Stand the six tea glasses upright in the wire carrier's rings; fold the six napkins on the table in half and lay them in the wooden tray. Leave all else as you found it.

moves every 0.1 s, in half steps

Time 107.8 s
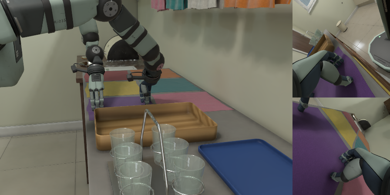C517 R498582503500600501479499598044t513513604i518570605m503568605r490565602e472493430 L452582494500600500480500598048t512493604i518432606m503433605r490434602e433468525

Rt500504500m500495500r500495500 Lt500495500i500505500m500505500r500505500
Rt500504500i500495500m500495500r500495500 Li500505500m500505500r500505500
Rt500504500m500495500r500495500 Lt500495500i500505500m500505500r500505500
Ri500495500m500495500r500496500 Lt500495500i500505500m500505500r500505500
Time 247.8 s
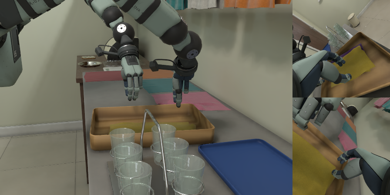C517 R523563447500600500507500600027t513521605i520561606m505560605r491534556e473475390 L488560456499600500462500593030t512483604i520442605m506440605r491466555e437469514

R496500530500518500500t500510500i500489500m500489500 L524504580500480500500t500490500i500508500m500511500
R497500528501516498500t500502499i500497499m500499499 L527502579500480500500t500490500i500505500m500505500
R495500527501516498500t501511497i499493498m500494498r500500499 L527502579500478500500t500496500i500504500m500505500
R494498529500518500500t500501500i500496500m500497500r501500500 L525504578501478498500t500496500
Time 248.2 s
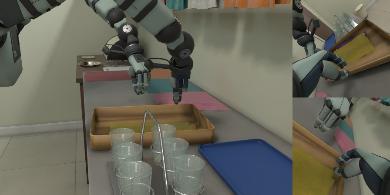C517 R522563454500600500520500598009t513530603i519552605m505552604r491534555e473474393 L494561473499600500448500585013t512474605i520449606m505448605r491466555e434470523

R494498529500518500500t500503499i500498500m500498500r500500499 L525504578501480498500t500498499m500502499
R496500530500518500500t501513496i499493498m499494498r500500498 L525504578500480500500t501489497i499506498m500505498r500500499
R497500528500518500500t500499501i500499500m500499501r500500501 L527504579500480500500t500498500i500501500m500501500r501500500e492518537
R497502528500516500500t500504499i500497499m500497499r500501500 L525504578500480500500t501496499i500502499m500502500r500500499
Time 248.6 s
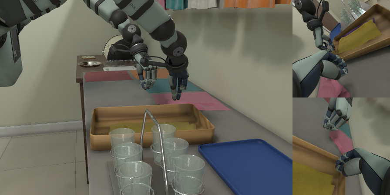C517 R522563460500600500533500594001t513535603i519548604m505549604r492534555e472473397 L500562490500600500436500577004t513469603i519453605m505452604r492466555e432472530

R494500529500516500500t499493502i501503501m501502501r500500501 L525504578500480500500t500504501i501497501m500498501r500500501
R495500527500518500500i501502501m500501501 L525502578501480498500t500502501
R495498527501518498500 L526502577501478498500
R495500527501516498500 L526504577500478500500
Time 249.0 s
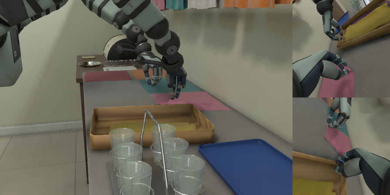C517 R521563466500600501545499589007t512530604i520550605m505550605r492534555e472473401 L505563507500600500424500565008t513471604i520450605m505450605r492466556e430475536

R496500526500516500500 L524504573500480500500
R497500524500514500500 L520502564501484498500
R499498518500512500500 L515500552501486498500
R498498511500510500500 L510500537500490500500
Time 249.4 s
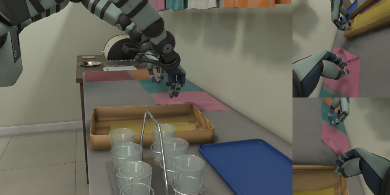C517 R521564471499600500553500585007t512530604i520550605m505550606r492534555e471472406 L509564520500600500417500556008t513471605i520450606m505450605r492466556e429478540

R498498508 L507500523500494500500
hold
R498500499 L499498502
hold
hold
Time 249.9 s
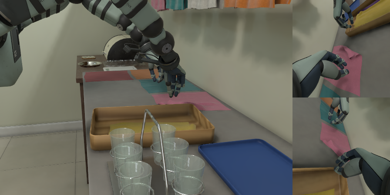C517 R521564472499600500554500584007t512530604i520550605m505550606r492534555e471473407 L510564522500600500416500555008t513471605i520450606m505450605r492466556e429479540

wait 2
R498498496 L500498496
L501498494
R499498497 L499498495
hold
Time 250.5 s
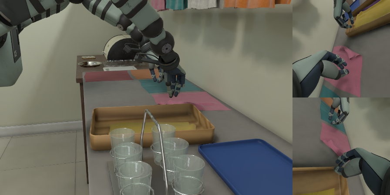C517 R521564471499600501554500584007t512530604i520550605m505550606r492534555e471472407 L510564522500600500416500555008t513471605i520450606m505450605r492466556e429479540

hold
hold
B500502500
B501509500
B502520500
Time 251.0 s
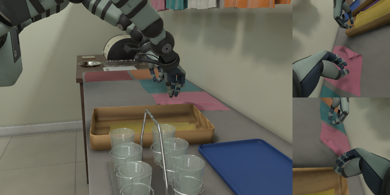C517 R521564472499600501554500584007t512530604i520550605m505550606r492534555e471473408 L510564522500600500416500555008t513471605i520450606m505450605r492466556e429479541

B502531499
B503540499
B504548499
B504554499
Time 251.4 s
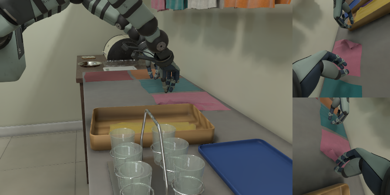C517 R517564488499600501555500584007t512530604i520550605m505550606r492534555e467473424 L507564539500600500417500555008t513471605i520450606m505450605r492466556e426479557

B504559499
B505563499
B505564499
B505564499
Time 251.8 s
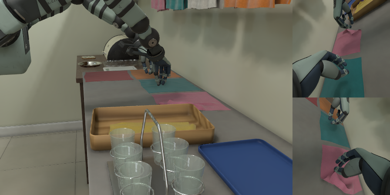C517 R512564514499600501555500584007t512530604i520550605m505550606r492534555e461473449 L501564564500600500417500555008t513471605i520450606m505450605r492466556e420479583

B505562499
B505558499
B504552499
B503545499
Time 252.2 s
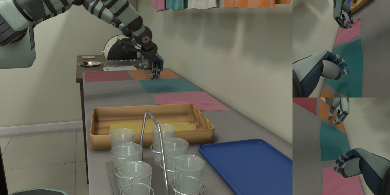C517 R506564539500600500555500583007t512530604i520550605m505550606r492534555e456472474 L496564589500600499417500556008t513471605i520450606m505450605r492466556e415479608

B503537499
B502528500
B501518500
hold
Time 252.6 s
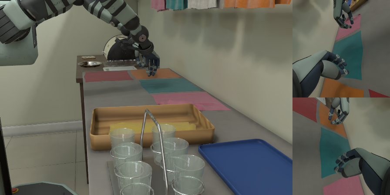C517 R504564551500600500555500583007t512530604i520550605m505550606r492534555e453472486 L494564602500600499417501556008t513471605i520450606m505450605r492466556e413479620

hold
hold
R499504497 L499504497 B500501500
R501510503 L500510504
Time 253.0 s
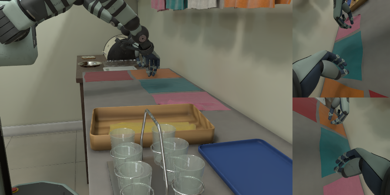C517 R504564550499600501555500583007t512530604i520550605m505550606r492534555e453473486 L494564600500600500417500556008t513471605i520450606m505450605r492466556e413479620

R503516502 L500518504
R504522498 L502522501500498500500
R505530491500498500500 L505528496
R507536492 L503534495
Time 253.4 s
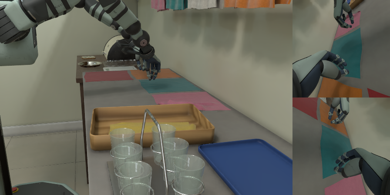C517 R505569551500600500555500584007t512530604i520550605m505550606r492534555e455476488 L494569602500600500416500555008t513471605i520450606m505450605r492466556e414483620

R506538494 L502538497
R504536498 L502538501
R500532500 L500532500
R497526498501500498500 L498526499
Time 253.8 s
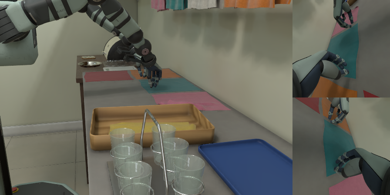C517 R506577550499600500555500584007t512530604i520550605m505550606r492534555e457482489 L495577602500600500417500555008t513471605i520450606m505450605r492466556e417488620

R497518498 L497518498
R498512496 L497512498
R498506499 L498506499
L498502499
